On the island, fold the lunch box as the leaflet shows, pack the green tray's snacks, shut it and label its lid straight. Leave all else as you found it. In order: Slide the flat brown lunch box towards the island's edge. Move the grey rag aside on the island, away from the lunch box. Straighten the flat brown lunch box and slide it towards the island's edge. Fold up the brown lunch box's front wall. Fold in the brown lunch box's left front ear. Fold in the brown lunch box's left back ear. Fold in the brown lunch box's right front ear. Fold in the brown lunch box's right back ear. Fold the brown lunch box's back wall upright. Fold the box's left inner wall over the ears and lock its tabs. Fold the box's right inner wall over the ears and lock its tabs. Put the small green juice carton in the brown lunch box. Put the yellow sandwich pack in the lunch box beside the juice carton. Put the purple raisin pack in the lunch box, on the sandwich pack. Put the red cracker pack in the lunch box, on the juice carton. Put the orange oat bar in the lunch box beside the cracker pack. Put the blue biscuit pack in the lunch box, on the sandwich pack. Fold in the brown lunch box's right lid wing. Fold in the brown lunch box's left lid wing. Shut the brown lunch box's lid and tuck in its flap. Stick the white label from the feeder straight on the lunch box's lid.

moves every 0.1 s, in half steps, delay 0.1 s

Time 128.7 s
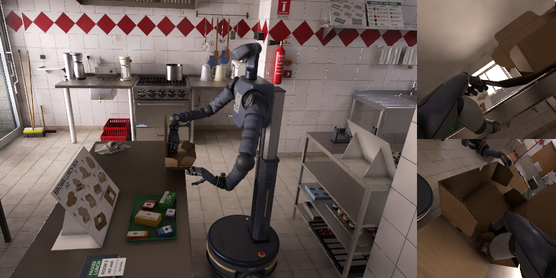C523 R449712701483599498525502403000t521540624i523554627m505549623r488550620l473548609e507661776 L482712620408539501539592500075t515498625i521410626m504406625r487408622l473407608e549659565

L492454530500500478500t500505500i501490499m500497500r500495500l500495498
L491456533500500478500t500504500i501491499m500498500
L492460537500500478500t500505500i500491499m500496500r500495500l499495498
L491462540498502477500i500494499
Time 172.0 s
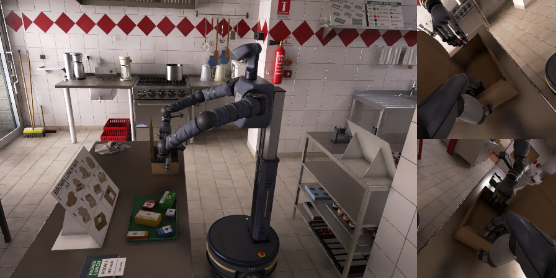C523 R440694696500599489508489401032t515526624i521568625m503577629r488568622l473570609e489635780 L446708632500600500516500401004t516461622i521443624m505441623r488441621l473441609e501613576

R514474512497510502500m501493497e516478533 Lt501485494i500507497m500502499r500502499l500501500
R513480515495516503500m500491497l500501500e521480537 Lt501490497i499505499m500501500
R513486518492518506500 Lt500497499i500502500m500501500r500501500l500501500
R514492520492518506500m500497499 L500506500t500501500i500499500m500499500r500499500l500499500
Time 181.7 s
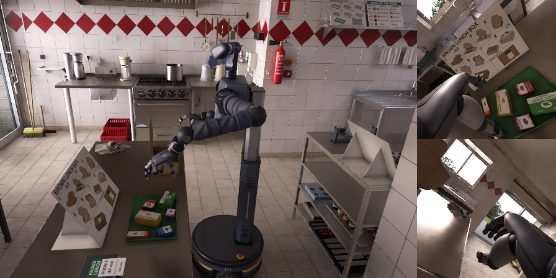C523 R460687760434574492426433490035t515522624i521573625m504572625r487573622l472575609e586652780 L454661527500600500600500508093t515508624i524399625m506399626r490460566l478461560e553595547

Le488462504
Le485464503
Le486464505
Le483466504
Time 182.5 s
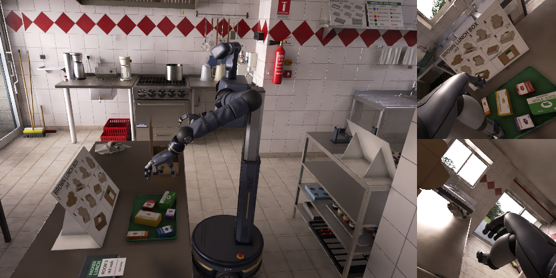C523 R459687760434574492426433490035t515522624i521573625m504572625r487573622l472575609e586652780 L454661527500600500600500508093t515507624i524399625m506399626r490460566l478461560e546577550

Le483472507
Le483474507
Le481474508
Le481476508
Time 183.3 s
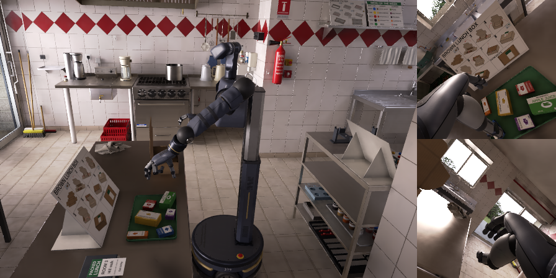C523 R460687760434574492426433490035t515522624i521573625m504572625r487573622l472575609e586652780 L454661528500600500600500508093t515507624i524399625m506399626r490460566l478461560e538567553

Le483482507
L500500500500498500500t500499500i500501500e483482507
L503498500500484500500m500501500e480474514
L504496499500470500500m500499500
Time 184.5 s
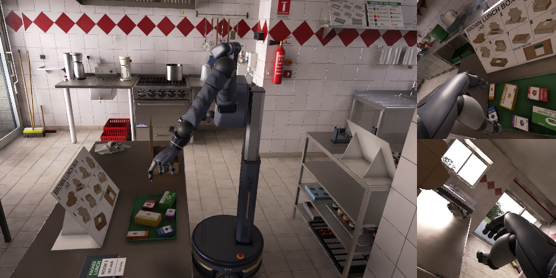C523 R460687760434574492426433490035t515522624i521573625m504572625r487573622l472575609e586652780 L456660527500600500580500559084t515501625i524403626m506402625r490460566l479461559e516548567

L504498499500464500500t500497500i500503500m500503500e454482532
L504498499500466500500t500502500i500499500m500501500
L503498500499478498500i500499500
hold
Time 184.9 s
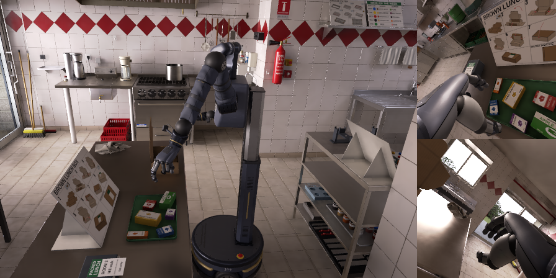C523 R459687760434574492426433490035t515522624i521573625m504572625r487573622l472575609e586652780 L457659527500600501564500576080t515500625i524405626m506405625r490460566l479461559e508545572

L500500500500500500500
hold
hold
L500516514500516500500e531514471
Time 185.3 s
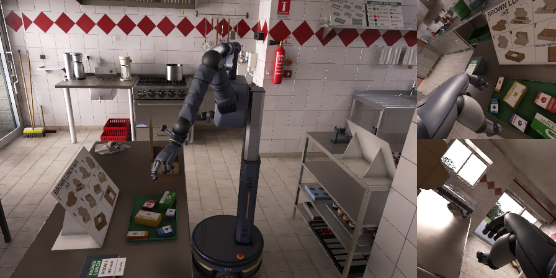C523 R460687760434574492426433490035t515522624i521573625m504572625r487573622l472575609e586652780 L457659527500600500562500579083t515503625i524404626m506404625r490460566l479461559e506544574

L499534533500530500500t500495501i500502501m500502500e555530449
L500542539500536500500t500498500i500502500
L500542539500538500500t500494501i500503500m500503500r500500499
L499540540500538500500t500501499i500500499m500501500r501500500
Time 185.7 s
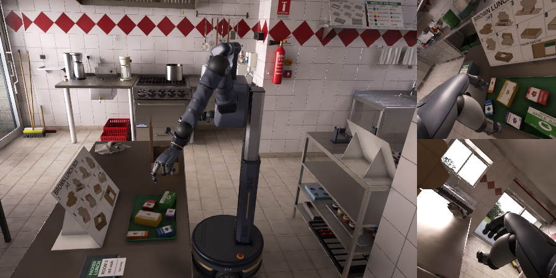C523 R460687760433574492426433490035t515522624i521573625m504572625r487573622l472575609e586652780 L457666534500600500577500564079t515500625i524406626m506406625r490460566l479461559e517552563

L498540538500536500500t500498500i499500500m500502500
L498540538500536500500t500488500i500505500m500508499r500499498l500500498
L500542539501536502500t499500500i500501500m500501500r499500500l500500501
L499542537501536502500t500494500i500504500m500503500r500500499l500500499
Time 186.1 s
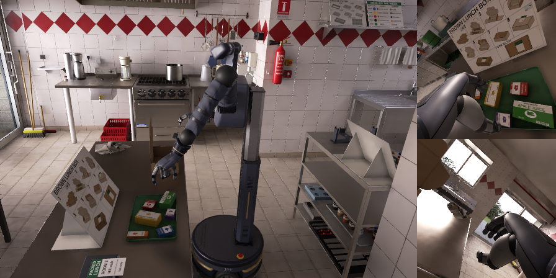C523 R459687760434574492426433490035t515522624i521573625m504572625r487573622l472575609e586652780 L457675542500600500592500540067t515492625i523409626m506412625r490459565l479461558e523561555

L500542534500536500500t500504499i500501500m500498500r500500501l500500501
L499542533500536500500r500500501
L499540533500538500500i500499500m500499500
L498538528500538500500t500501500i501500500
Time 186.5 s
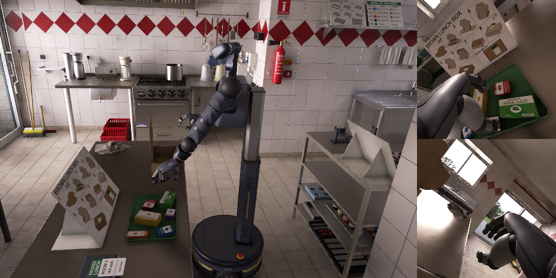C523 R460687760434574492426433490035t515522624i521573625m504572625r487573622l472575609e586652780 L456684549500600500599500514070t515495624i523410626m506410625r490460566l479461559e527572550

L500538524500536500500i500499500
L500542522502534499500t500495500i500501500m500502500r500500499l500500499
L500542517502530499500t500499500m500501500r500500501l501500500
L500528510500518500500t500496500m500502500r500500499
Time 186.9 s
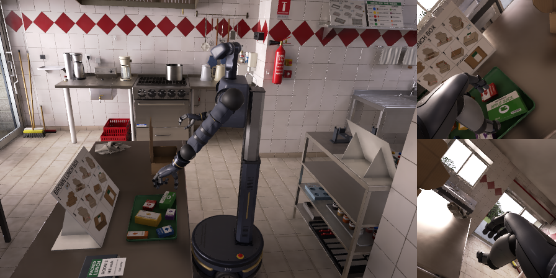C523 R460687760434574492426433490035t515522624i521573625m504572625r487573622l472575609e586652780 L456693555500600500599500487068t515494625i524410626m506411625r490460565l478461559e528583546

Lt500502500m500499500r500500501l500500501
L501500502
Lm500499500
L500504500
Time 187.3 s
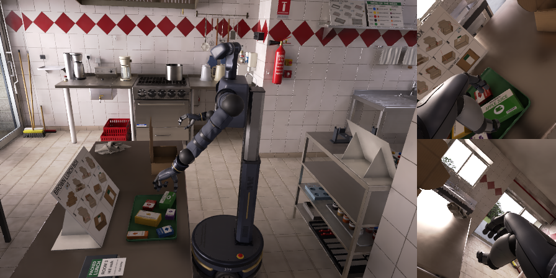C523 R460687760434574492426433490035t515522624i521573625m504572625r487573622l472575609e586652780 L456695556500600500598500482069t515495625i524411626m506411625r490460566l478461560e529585545

L498526501
L500548503
L500546503
L498534501
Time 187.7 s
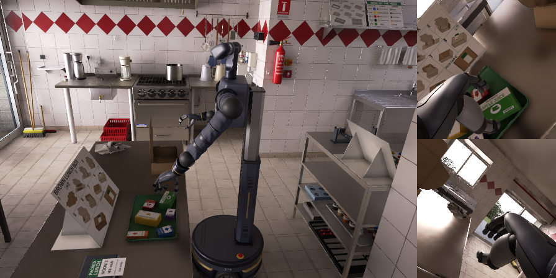C523 R459687760434574492426433490035t515522624i521573625m504572625r487573622l472575609e586652780 L456702556500600500598500482069t515495625i524411626m506411625r490460567l478461560e528592544

L500526500
L501522502
L500514500
hold
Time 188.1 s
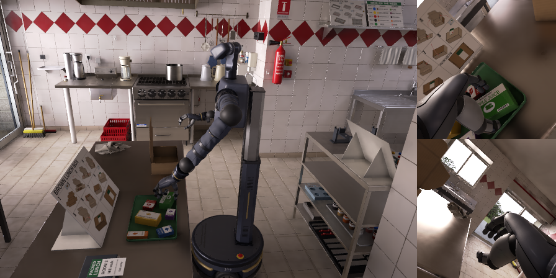C523 R460687760434574492426433490035t515522624i521573625m504572625r487573622l472575609e586652780 L456707556500600500598500482069t515495625i524411626m506411625r490460567l478461560e527596543

hold
Lt500498500i500503500m500503500
Lt500495500i500501500r500500499l501500499
Lt500498500i500502500l501500500
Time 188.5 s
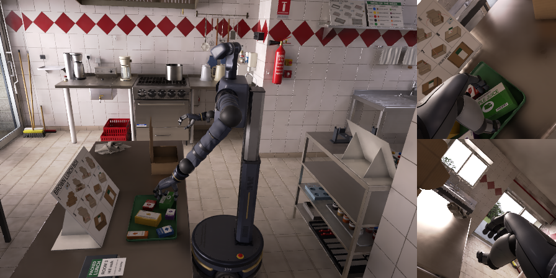C523 R460687760434574492426433490035t515522624i521573625m504572625r487573622l472575609e586652780 L456707556500600500598500482065t515493625i524413626m506413625r490460566l479461560e527596543

Lt500495500i500502500m500503500l500500499
Lt500490500i500506500m500506500r500500497l500500497
Lt500499500i500499500m500501500r500500501l500501500
Lt500495500i500503500m500503500r500499500l501500500
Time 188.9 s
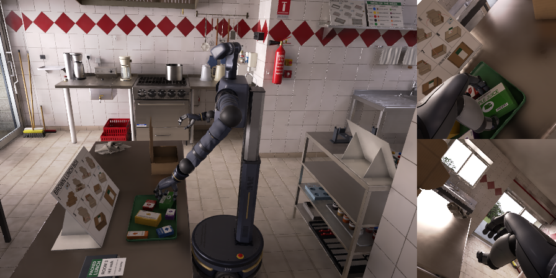C523 R459687760434574492426433490035t515522624i521573625m504572625r487573622l472575609e586652780 L456707556500600500598500482055t515487625i524416626m506417625r490460564l479461558e527596543

Lt500490499i500506500m500506499r500499498l500499498
Lt501484497i499510499m500509498r500500497l501500497
Lt500504500i500500499m500499500r500500502l500500502
Lt500507500i500499500r500500502l500500502
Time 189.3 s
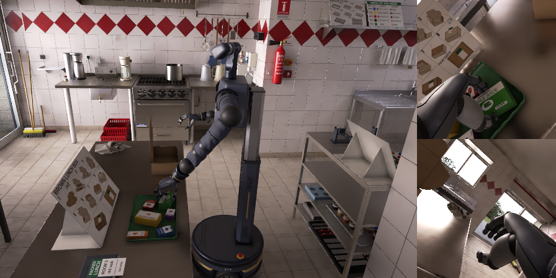C523 R459687760434574492426433490035t515522624i521573625m504572625r487573622l472575609e586652780 L456707556500600500598500482049t515484624i523419625m506420625r490460564l479461557e527596543

Lt500507500m500498501r500500502l500500502
Lt500501500r500500501l500500501
Lt500492500i500503500m500503500r499500500
Lt500497500m500503500r500500501
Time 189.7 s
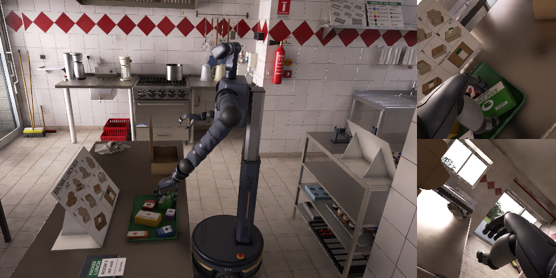C523 R460687760434574492426433490035t515522624i521573625m504572625r487573622l472575609e586652780 L456707556500600500598500482053t515487624i523419626m506418626r490460566l479461559e527596543

Lt500494499i500503499m500503499r500500499
Lt501488498i500506499m500506498r500500497l501500497
Lt501480497i499509499m500509498
Lt501482497r500500497
Lt501481497i499511499m500510498r500500497l501500498
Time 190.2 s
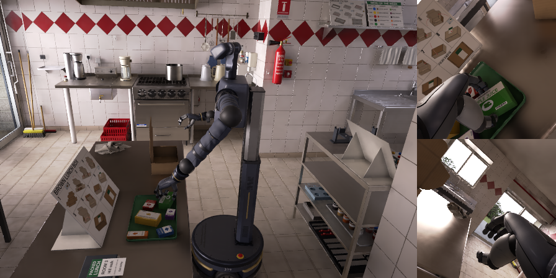C523 R459687760434574492426433490035t515522624i521573625m504572625r487573622l472575609e586652780 L456707556500600500598500482047t515483624i523421625m506421625r490460563l479461557e527596543

L500498500t501482497l501500498
L500490500t501483497i500510499r500500497l500500498
L501480502t501485498i500509499m500508499l500500498
L501468502t501487498i499507499m500507499r500499497l500500498
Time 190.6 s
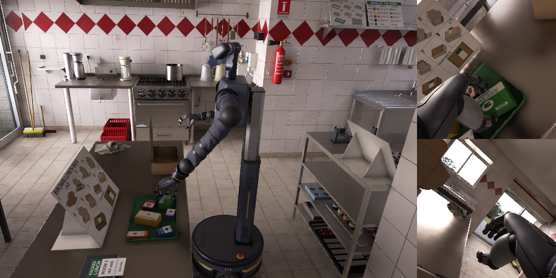C523 R459687760434574492426433490035t515522624i521573625m504572625r487573622l472575609e586652780 L456706556500600500598500482047t515483624i524421625m507421625r490460560l479461554e527594544

L498458501t501488498m499506499l500499498
L498450501t501489499i499506500r500499498
L501450502t501490499i500505500m500505499r500499498l500499499
L500468500l500499499
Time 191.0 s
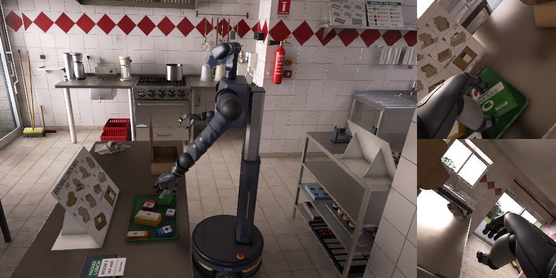C523 R459687760434574492426433490035t515522624i521573625m504572625r487573622l472575609e586652780 L456697556500600500598500482048t515484624i523421626m506421625r490459557l478460552e528585545

L500488500r499499499
Lr499498499l500499499
hold
hold
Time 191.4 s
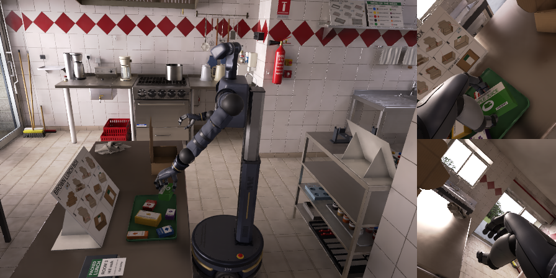C523 R459687760434574492426433490035t515522624i521573625m504572625r487573622l472575609e586652780 L456695556500600500598500482048t515484624i524421626m507421625r490457556l478458551e528584545

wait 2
L500498500t500490499m500504499
hold
Le509508499
Le510508498
Le512510496
L499494508500504500500e512510496
L494484523498512501500
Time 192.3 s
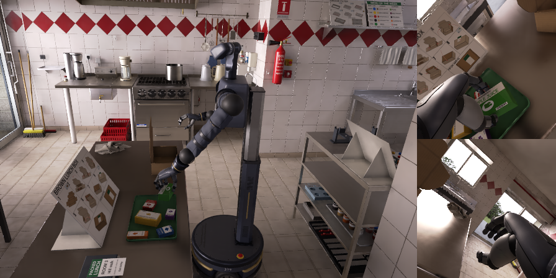C523 R459687760434574492426433490035t515522624i521573625m504572625r487573622l472575609e586652780 L456695556500600500598500482048t515484624i524421626m507421625r490457556l478458551e528584545

L491476543497522502500
L489470564497532502500
L487472575497534502500
L491478585498534501500
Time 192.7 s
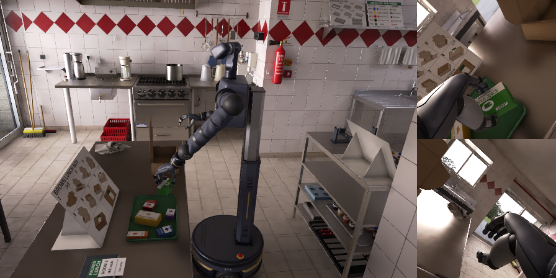C523 R460687760434574492426433490035t515522624i521573625m504572625r487573622l472575609e586652780 L454690566498600498594501465048t515484624i524421626m507421625r490457556l478458551e528583546

L495480594499536498500
L494480599500536500500t502490498m499505499e457482508
L494480599500532500500e442476514
L495482601500530500500e443486513
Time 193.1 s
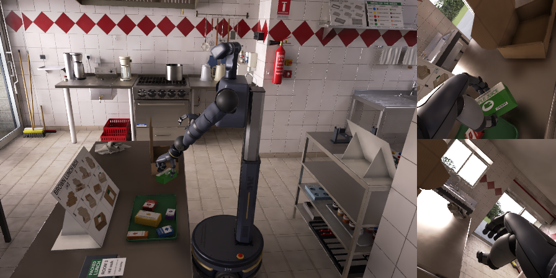C523 R459687760434574492426433490035t515522624i521573625m504572625r487573622l472575609e586652780 L452686586498600498581500442048t516484624i524421626m506421625r490457556l478458551e518578548

L495484601500530500500t501489499i499506499e494552485
L492486596501528502500t500488499m500506499e535628466
L487486590500526503500i499507499
L487490580500526503500e520690493
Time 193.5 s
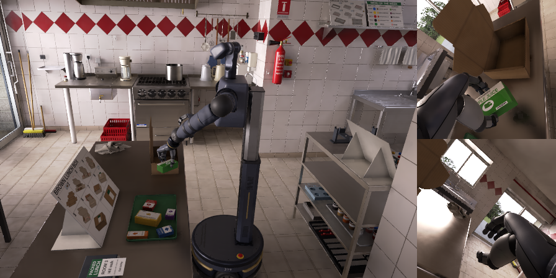C523 R459687761434574491426433490035t515522624i521573625m504572625r487573622l472575609e586652780 L451683607497600497567500426048t516484624i523421625m506421625r490457556l478458551e520600543

L484492575500524503500i500506499m500505499e501682516
L481496577498524504500
L476502585497528502500t500490498m500504499
L474508592497534502500i500505500
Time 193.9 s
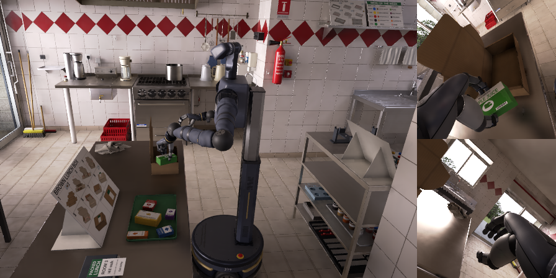C523 R459687760434574492426433490035t515522624i521573625m504572625r487573622l472575609e586652780 L447682623494600496552500415048t516484624i524421625m506421625r490457556l478458551e516636550

L474518592498536501500t500490499
L477530582500536500500t500489499
L485546566502532496500
L495558552503528493500
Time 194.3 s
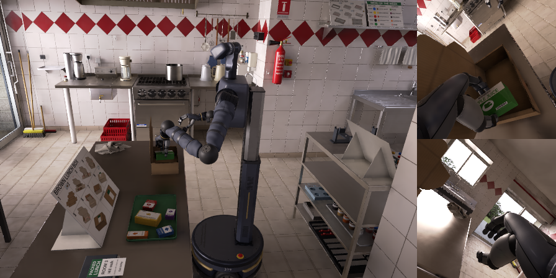C523 R459687760434574492426433490035t515522624i521573625m504572625r487573622l472575609e586652780 L441687641494600497528499404048t516484624i524421626m506421625r490457556l478458551e501653564

L504558534503520493500
L507552517504512495500
L509544506504506495500
L508536501502502496500
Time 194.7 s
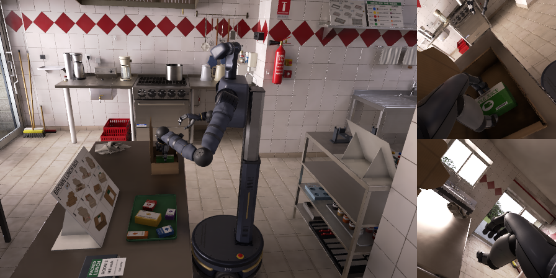C523 R459687760434574492426433490035t515522624i521573625m504572625r487573622l472575609e586652780 L442700648498600499515500401048t515484624i524421626m506421625r490457556l478458551e500658569

L504526499
L502522499
L500518500
L500516500500500500500t500493499i499504499m500504499
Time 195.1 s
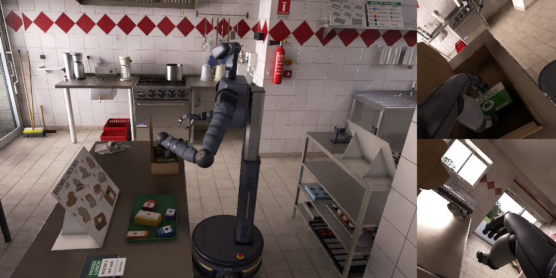C523 R459687760434574492426433490035t515522624i521573625m504572625r487573622l472575609e586652780 L443706648500600500514500401048t515484624i524421626m506421625r490457556l478458551e501660570

L500510500t500498500i500501500m500501500
Lt500501500i500499500m500499500
Lt500502500i500498500m500498500
Lt500502500i500498500m500497500
Li500498500m500498500
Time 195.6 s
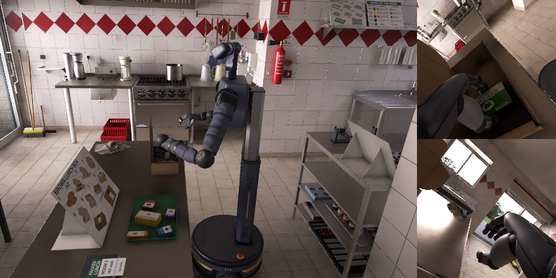C523 R460687760434574492426433490035t515522624i521573625m504572625r487573622l472575609e586652780 L443707648500600500514500401053t515486624i524419626m506418625r490457556l478458551e501660570

Lt500503500i500497500m500498500
Lt500503500i500498500r500502504l501502504
Ll500501503
Lr500502506l501502506
Lt500503500i500498500m500498500l500500503
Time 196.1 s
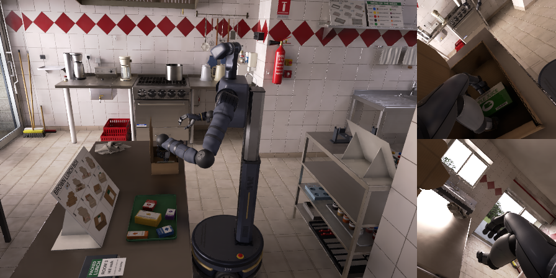C523 R460687760434574492426433490035t515522624i521573625m504572625r487573622l472575609e586652780 L443707648500600500514500401057t515489625i524417626m506417625r490459560l478460555e501660570

Lr500500504l500500503
Lm500498500l500500502
Lr500500502
Lr500500502l501500501
Ll501500501
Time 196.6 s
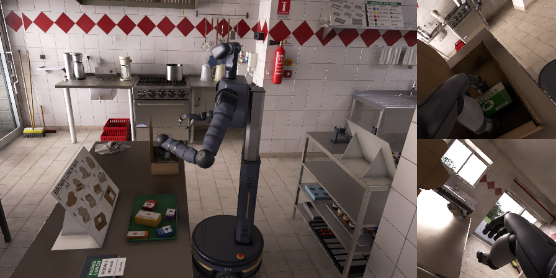C523 R459687760434574492426433490035t515522624i521573625m504572625r487573622l472575609e586652780 L443707648500600500514500401062t515492625i524415626m506415625r490459565l479460559e501660570

hold
Lr500501501
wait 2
L500472500
L500442500500498500500
L500428493500488500500
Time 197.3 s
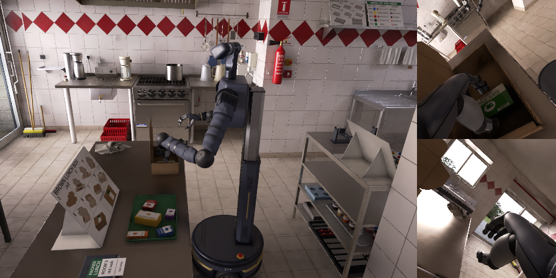C523 R459687760434574492426433490035t515522624i521573625m504572625r487573622l472575609e586652780 L442703648500600500515500401062t515492625i524415626m506415625r490460566l479460559e501660570

L502434486499476498500
L503448476500468500500
L504464471500464500500
L503474466500462500500
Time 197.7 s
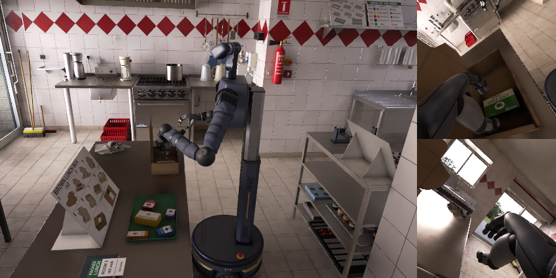C523 R459687760434574492426433490035t515522624i521573625m504572625r487573622l472575609e586652780 L443690643500600500536500407062t515492625i524415626m506415625r490460566l479460559e504654564

L504480463498460501500i500499500m500499500
L502484462498462501500e542496483
L503486459501464502500e560546519
L503490452500462500500e573582552
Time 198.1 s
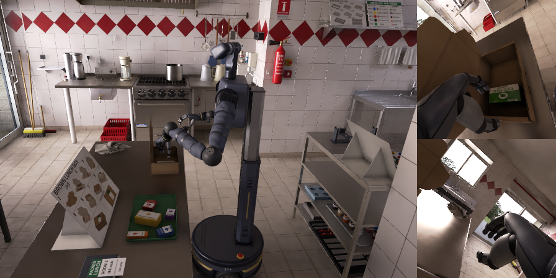C523 R459687760434574492426433490035t515522624i521573625m504572625r487573622l472575609e586652780 L443686635499600500561501421063t515492625i524414626m506414625r490460566l479460559e513655562

L504494446500460500500t500501500e571584567
L503496442498462501500e561570567
L502498437498462501500i500499500m500499500e554556563
L502498433500462500500e545544557
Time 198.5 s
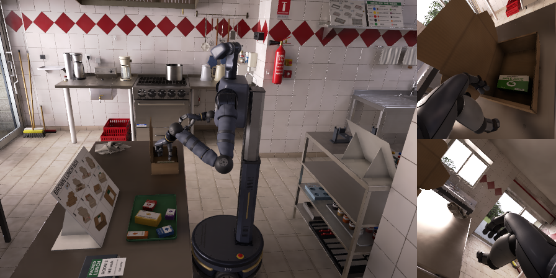C523 R460687760434574492426433490035t515522624i521573625m504572625r487573622l472575609e586652780 L444684622498600500581502442064t515493625i524414626m506414625r490460566l479460559e528670575

L502500430499462498500t500501500e537534552
L502502426499462498500e530528547
L500502424498464501500e523524543
L499504430494476502500e511520534
